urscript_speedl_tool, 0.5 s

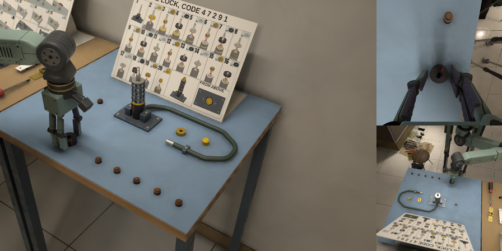R -260 655 774, 0 100 0, -49 0 -87, 51. Base. Camera 679, 5 61 79, 100 -8 0

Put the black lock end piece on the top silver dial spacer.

speedl(in_tool([0.000, 0.000, 0.000, 0.00, 0.00, 0.00]), a=5)
rq_move(182)
set_base([0.000, 0.000, 0.000])
